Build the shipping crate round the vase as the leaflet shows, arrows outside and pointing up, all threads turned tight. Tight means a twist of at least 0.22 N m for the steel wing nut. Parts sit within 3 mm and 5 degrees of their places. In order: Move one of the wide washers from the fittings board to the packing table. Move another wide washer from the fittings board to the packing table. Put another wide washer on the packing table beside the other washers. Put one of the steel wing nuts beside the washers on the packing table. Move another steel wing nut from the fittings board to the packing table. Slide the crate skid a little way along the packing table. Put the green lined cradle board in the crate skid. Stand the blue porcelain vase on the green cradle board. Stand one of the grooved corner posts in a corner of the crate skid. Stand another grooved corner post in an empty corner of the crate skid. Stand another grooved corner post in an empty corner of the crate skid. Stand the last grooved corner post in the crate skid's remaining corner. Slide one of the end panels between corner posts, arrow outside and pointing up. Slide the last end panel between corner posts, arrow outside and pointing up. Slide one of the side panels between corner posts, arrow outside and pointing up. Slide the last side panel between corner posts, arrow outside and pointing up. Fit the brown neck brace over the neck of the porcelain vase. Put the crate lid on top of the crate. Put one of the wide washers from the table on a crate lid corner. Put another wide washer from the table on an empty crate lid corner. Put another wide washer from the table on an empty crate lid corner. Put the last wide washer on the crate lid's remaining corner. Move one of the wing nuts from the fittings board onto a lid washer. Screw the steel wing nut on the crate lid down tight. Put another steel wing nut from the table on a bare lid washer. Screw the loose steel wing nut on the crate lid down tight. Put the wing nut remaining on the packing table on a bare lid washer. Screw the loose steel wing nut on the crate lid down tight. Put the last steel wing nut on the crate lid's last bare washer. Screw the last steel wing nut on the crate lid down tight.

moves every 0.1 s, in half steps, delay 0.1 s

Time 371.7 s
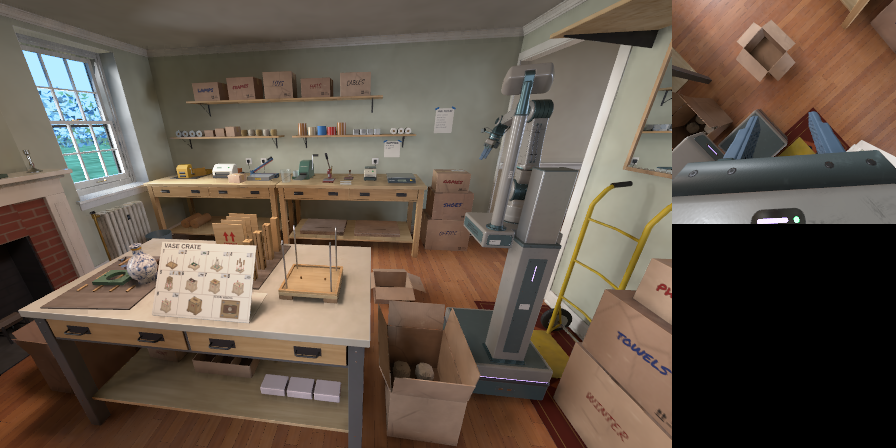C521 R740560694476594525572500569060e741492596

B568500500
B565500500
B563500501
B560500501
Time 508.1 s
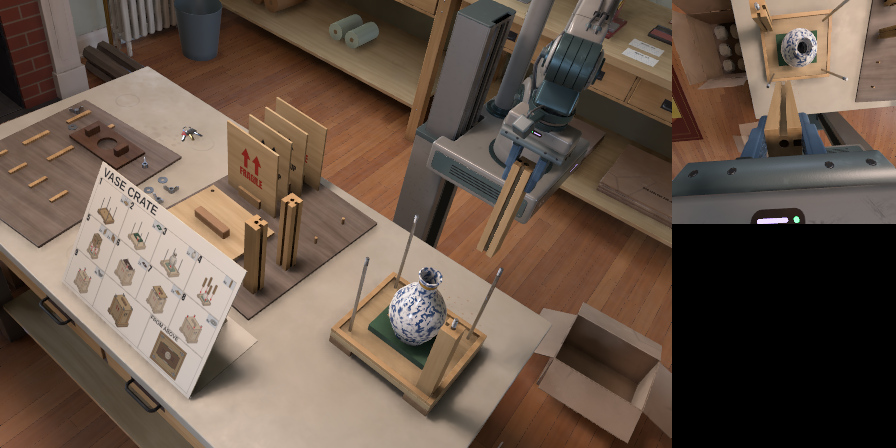C544 R600659445500600500423500564034e639589524

hold
hold
R509502493
R518506484
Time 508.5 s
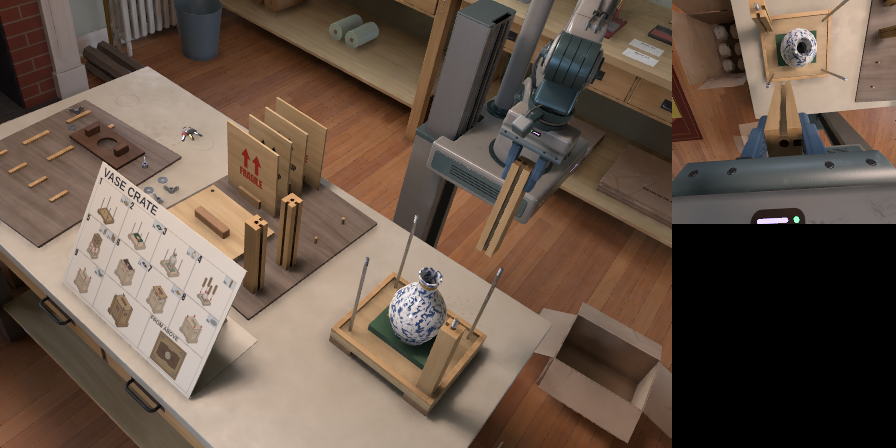C544 R600659445500600500423500564034e639589524

R531510471
R536512466
R529514473
R518516486
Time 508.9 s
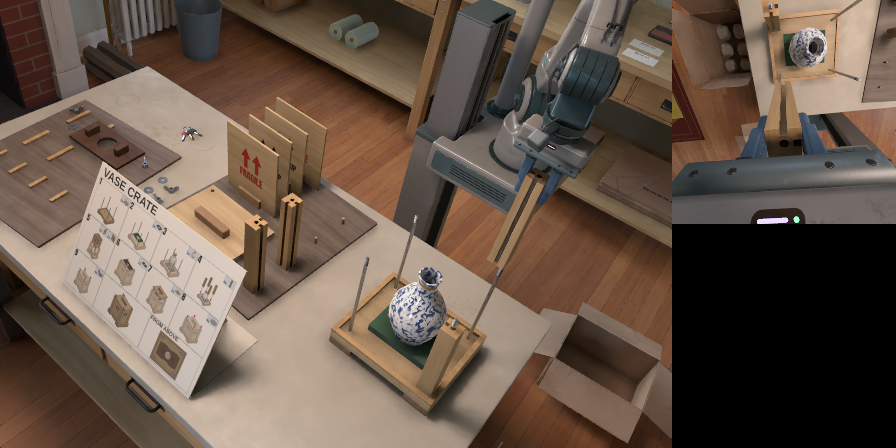C544 R606662438500600500423500564034e640591520

R507516495
R502514500
R500512500
R500506500
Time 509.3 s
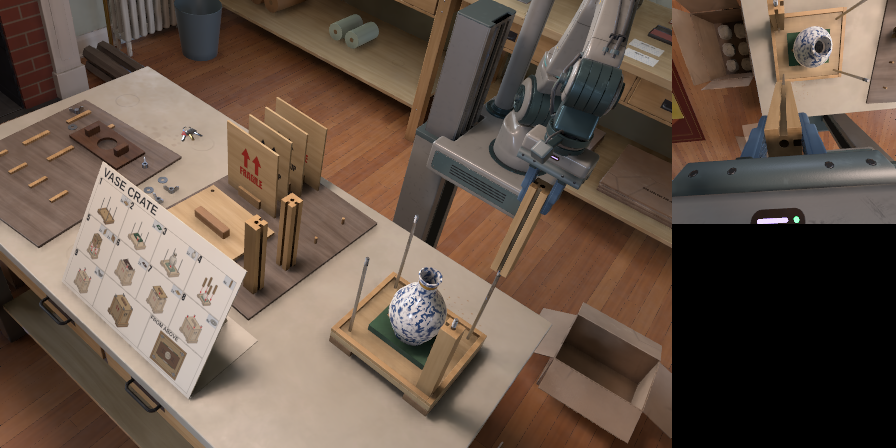C544 R607665438500600500423500564034e640591519

R500502500
hold
hold
R500510500
R500522500
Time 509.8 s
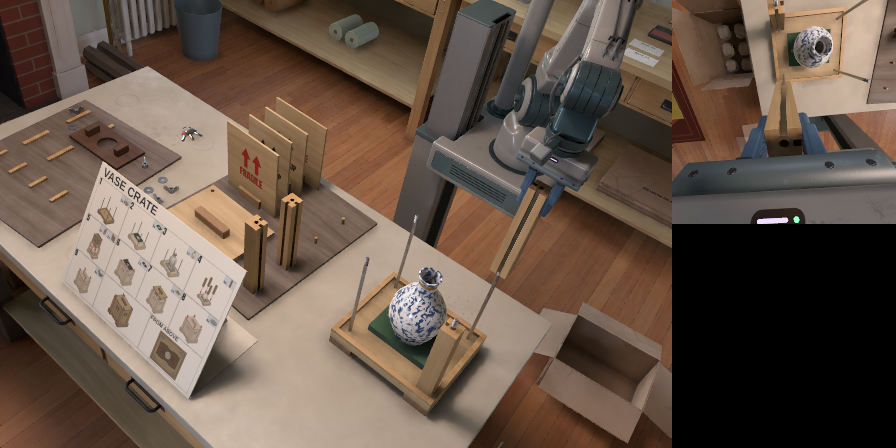C544 R607666438500600500423500564034e640591519

R500544500502498500500
R498562500
R498576498
R498584498500500498500
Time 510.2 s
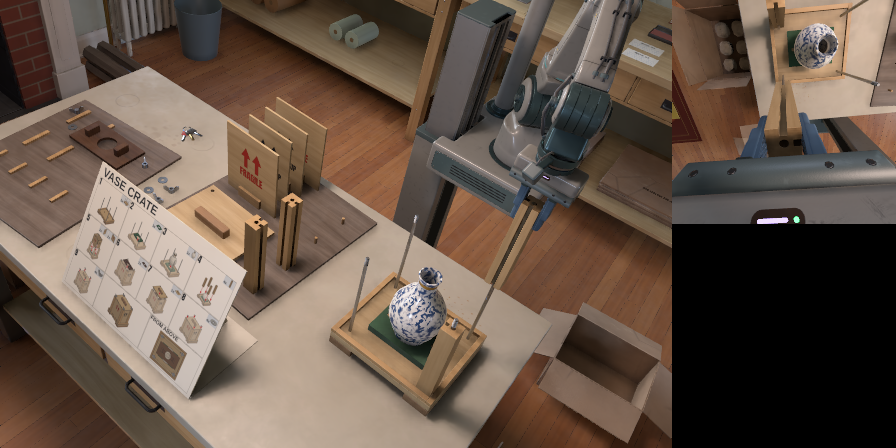C544 R607676438500600501423500564034e640592516

R500594500
R500598500
R500598500
R502596500
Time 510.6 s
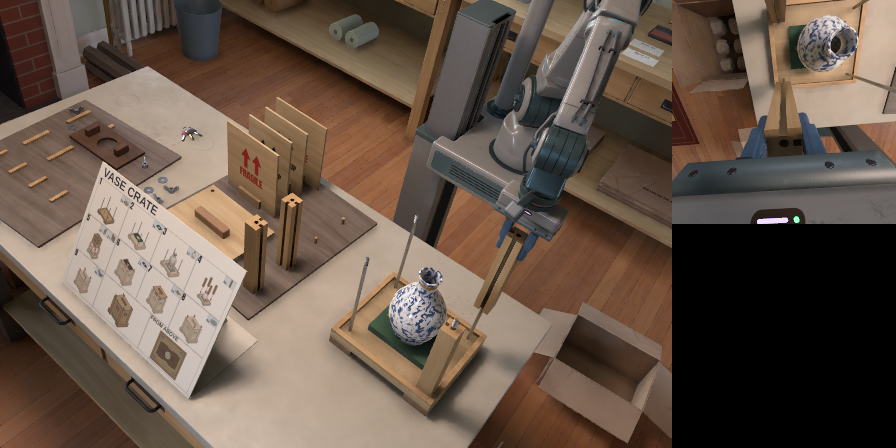C544 R607697438501600501423500564034e639595509

R502592500
R500584500
R500560500
R502536500
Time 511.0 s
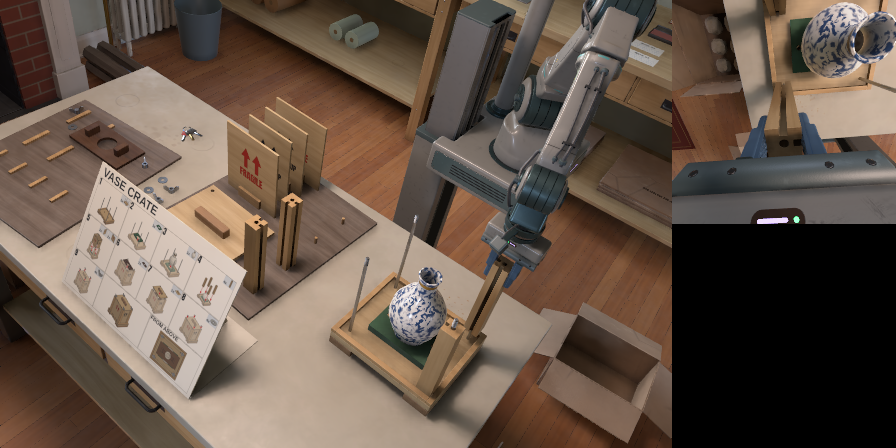C544 R607717438501600501423500564034e637602499

R502516500
hold
R500500500
hold
hold
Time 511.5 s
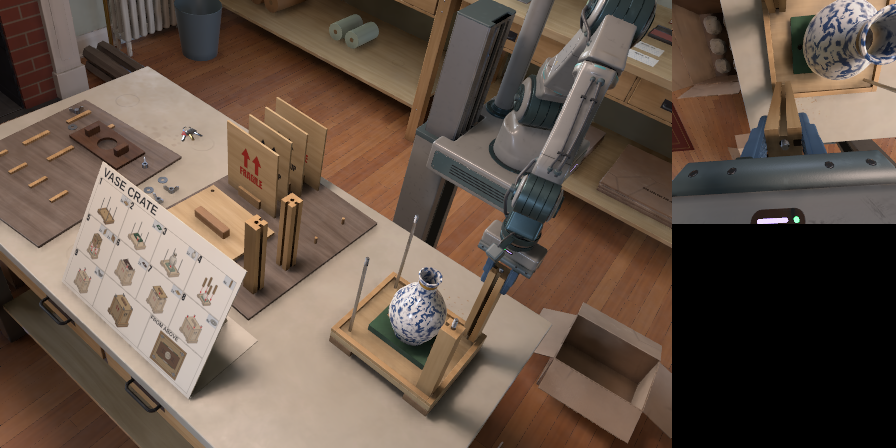C544 R607719438501600501423500564034e637602498

R500500500500500502500
hold
R500502500500500502500
R498506500500500502500
R498510500
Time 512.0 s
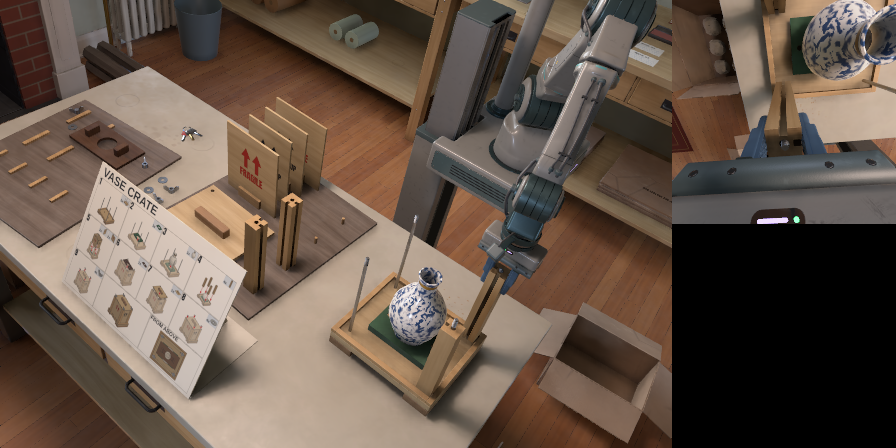C544 R607719438500600501423499564034e637602497

R498514500
R500512500
R502508500500500500500
R504506500500500498500
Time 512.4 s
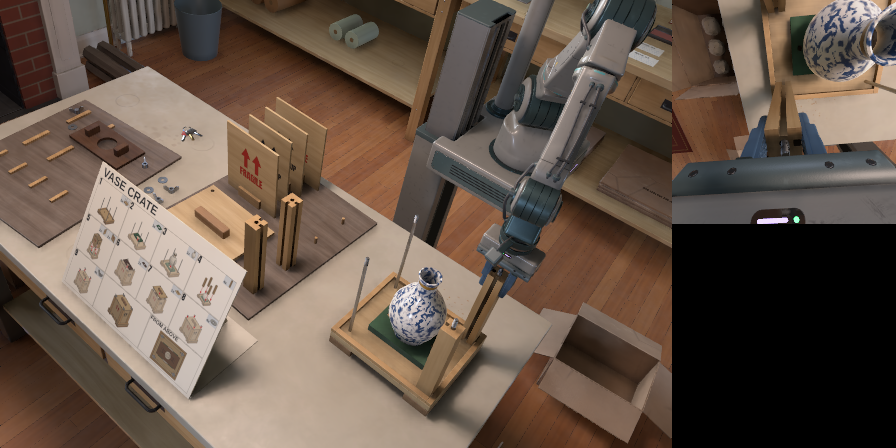C544 R607722438500600501423499564034e637603496

R504508500
R502508498500500498500
R502506498
hold
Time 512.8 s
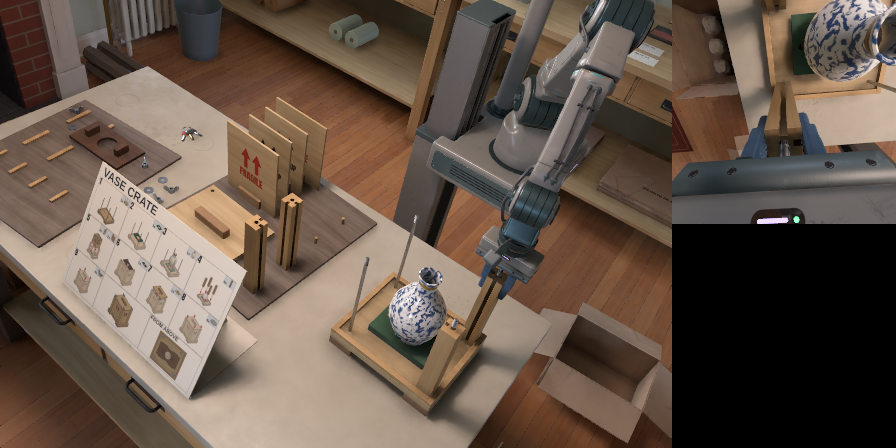C544 R607723438501600501423500564034e636604495

hold
hold
R502502500500500498522
hold
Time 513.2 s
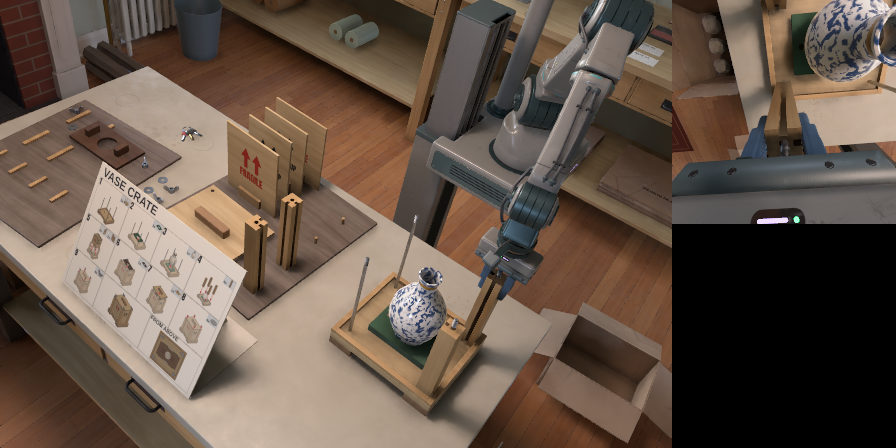C544 R607724438501600501423500564039e636604495

hold
hold
R500494500
R500482500
R500462500e499484524
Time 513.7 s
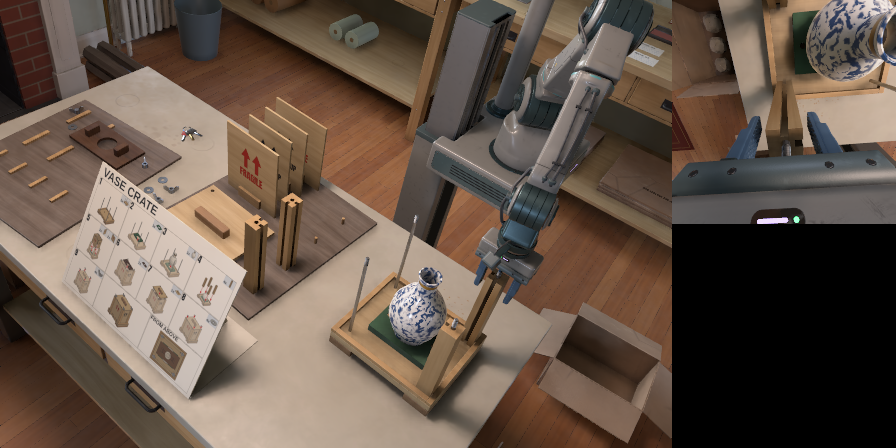C544 R608723438502600501423501564056e636604495

R502440502
R496424504
R487420507
R468432515
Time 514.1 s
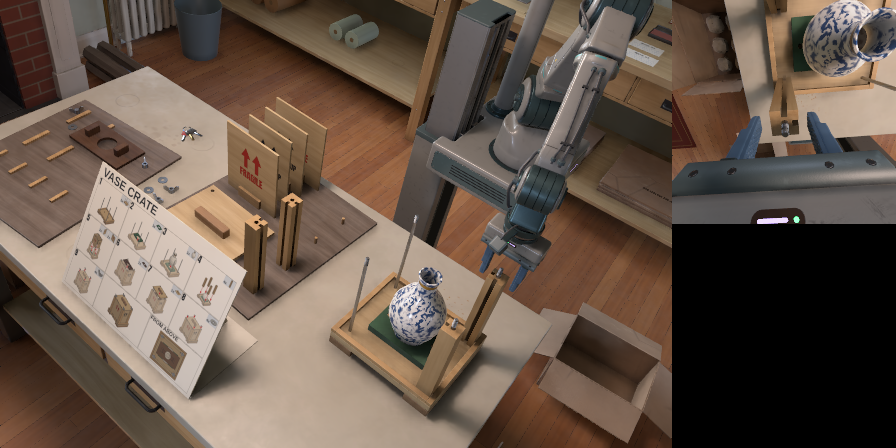C544 R607712438502600501423501564056e636600502

R445452524
R428470533500500500504
R418482537
R411490541
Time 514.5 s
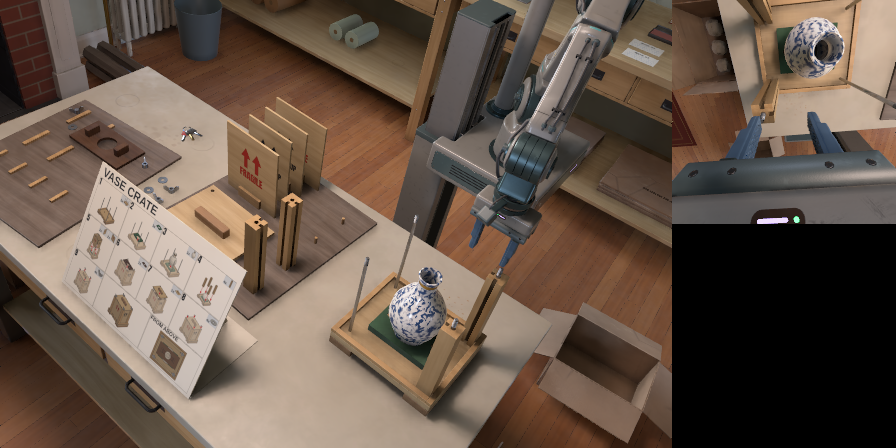C544 R597701442502600500423501564060e634596508

R405496542502502502500
R403500544
R403500544
R401498546
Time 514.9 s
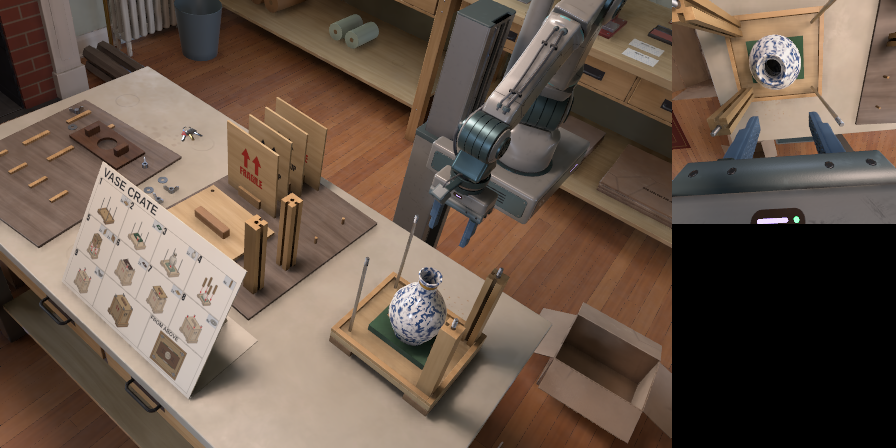C544 R578700451501600501424500564060e627597509

R401500546500502500500
R403500544
R403500544
R403498544
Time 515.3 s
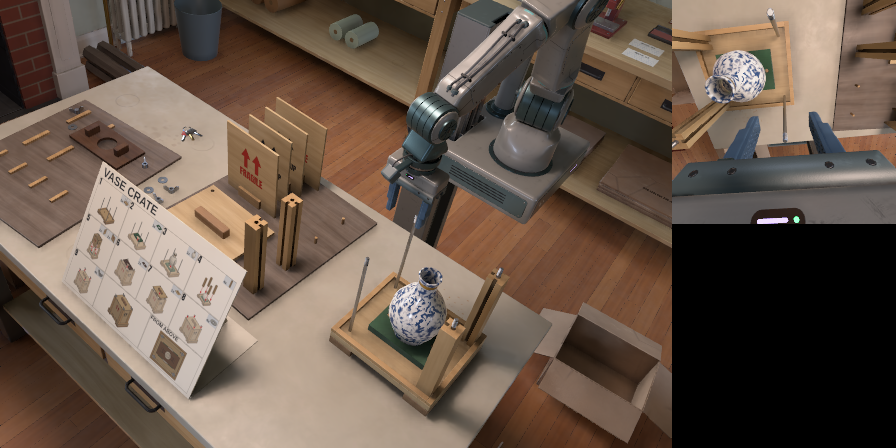C544 R557700461501600501424501565060e618600509

R401500544500502502500
R401500544
R399500545
R399498545e435532509
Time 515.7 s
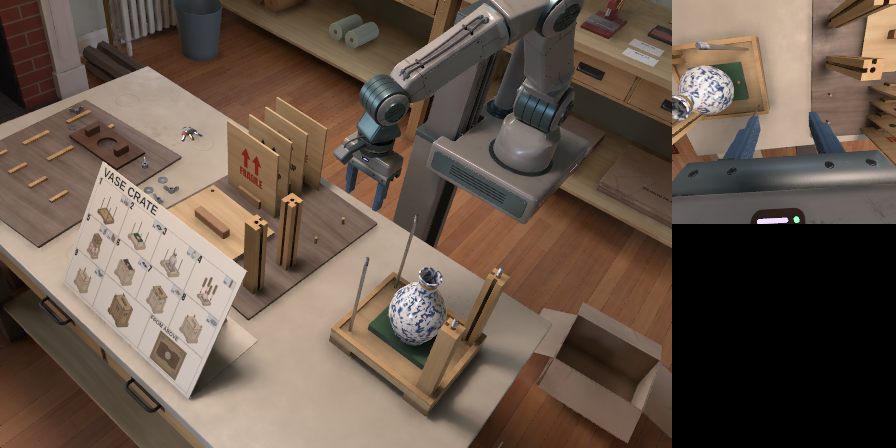C544 R533700472501600500425500566060e604607509

R401500546500502502500
R405500544
R409500541
R424500532
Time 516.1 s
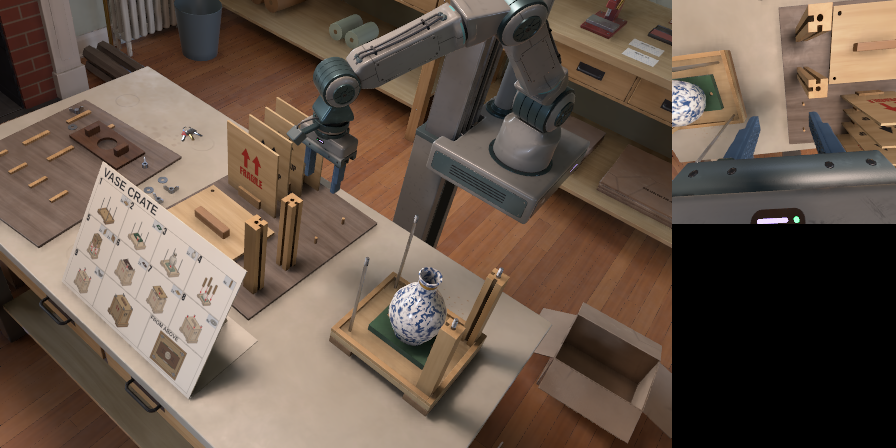C544 R513699482500600500425500566060e590615511

R449500523
R474498513
R491498505
hold
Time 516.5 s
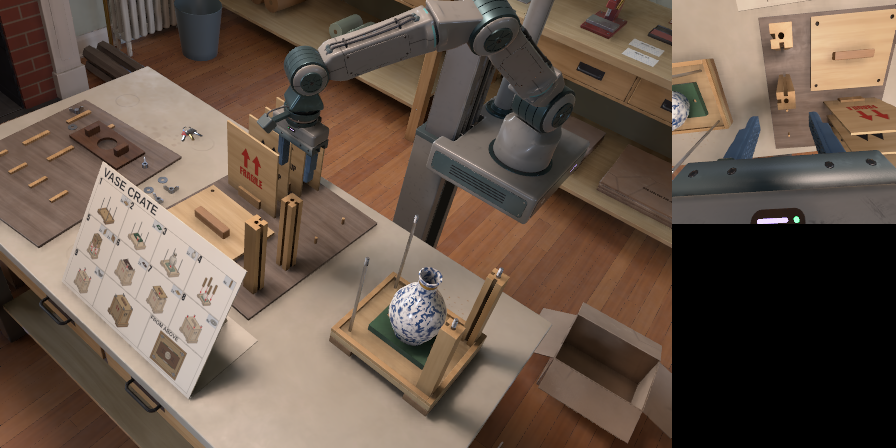C544 R503699486500600500425500566060e585619512

hold
R500500500
R500504500
R500514500
R502534502
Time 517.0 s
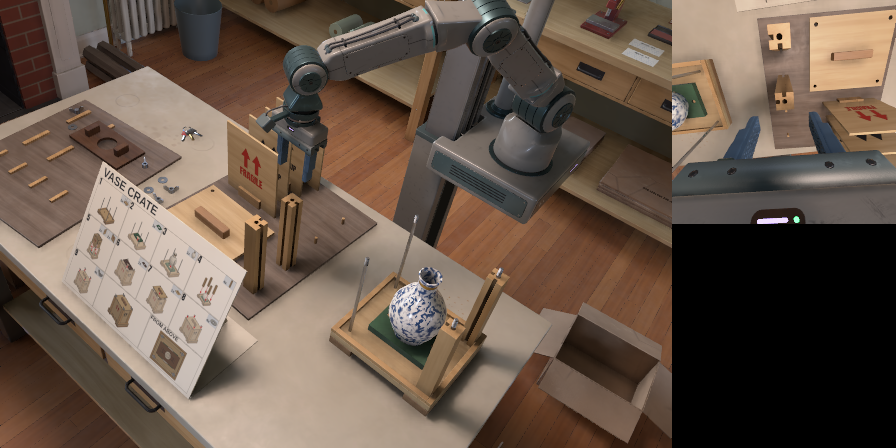C544 R503700486500600500425500566060e585619512

R502556502
R500574502
R500582502498502500500
R502580504
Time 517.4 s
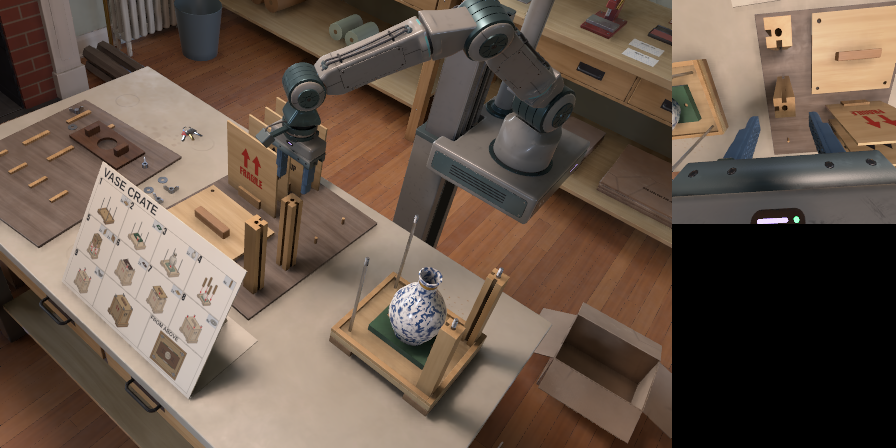C544 R503710486500600500425500566060e583622511

R502570504
R500560502
R500550500
R500536500500500500500
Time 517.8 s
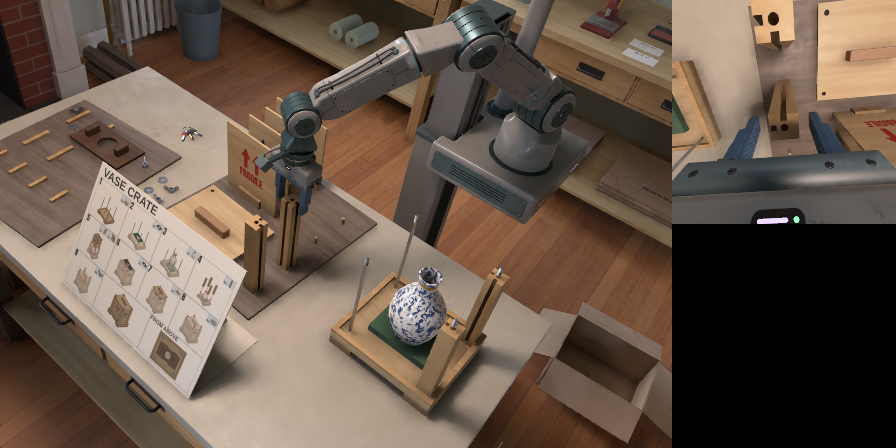C544 R503726487500600499426501567060e579627509

R502524500
R500512500
hold
hold
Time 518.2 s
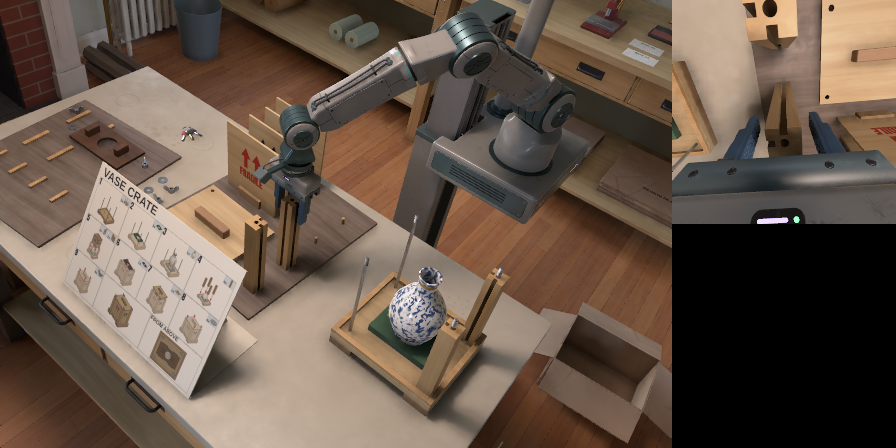C544 R504732487501600499426501567060e578630509

R502498500500500500460
R502500500500500500460
R500500500500500500460
R500500500500500500490
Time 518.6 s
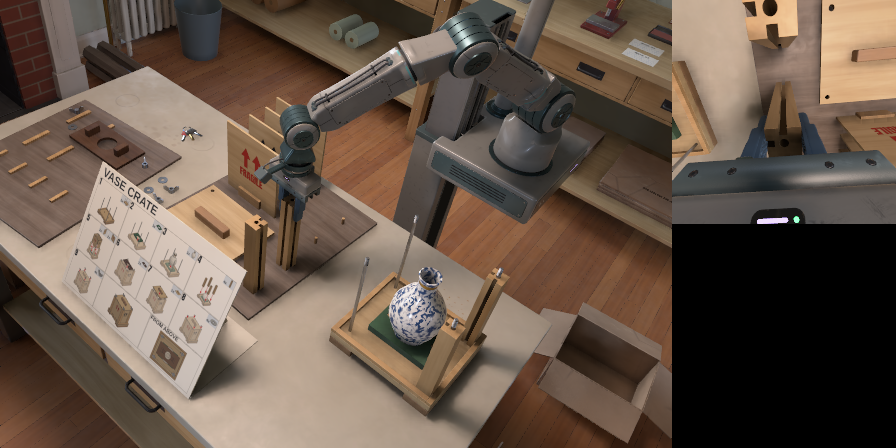C544 R504732487501600499426501567034e578630509

R500500500500500500490
R500500500500500500490
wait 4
R500488500
R500470500
R500440500
R502416500
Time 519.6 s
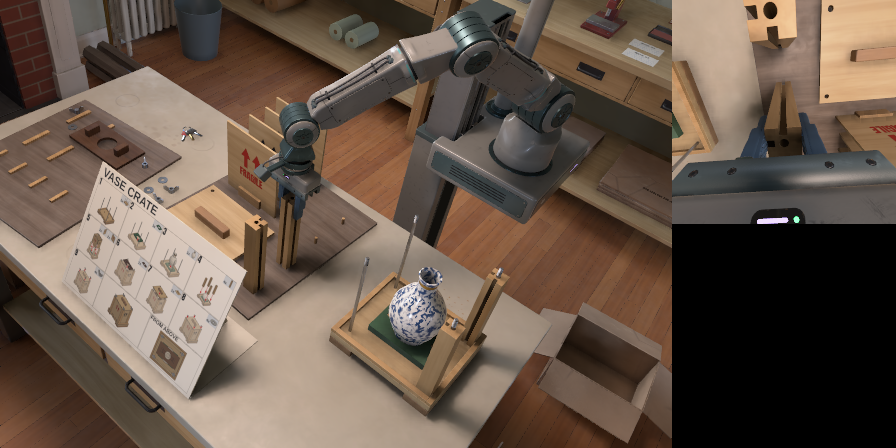C544 R503729487501600499426501567034e579629509

R502400500
R500394500
R500392500
R500390500
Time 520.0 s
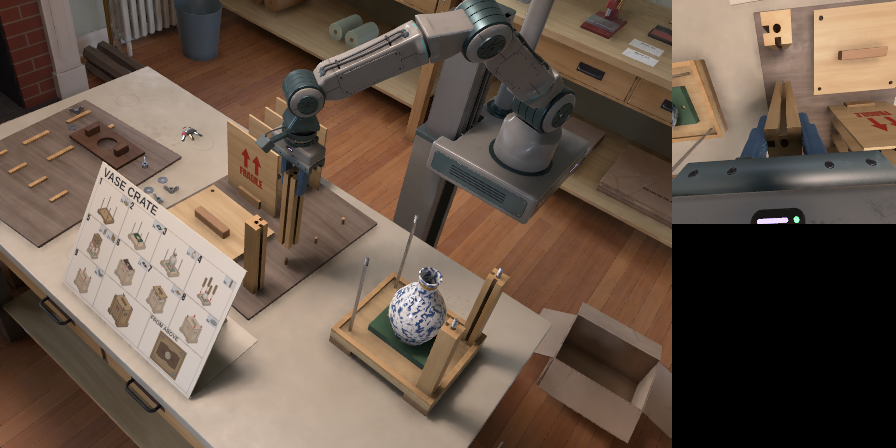C544 R504709487501600499426501567034e583621511

R502386500
R502386500
R502388500
R504394500
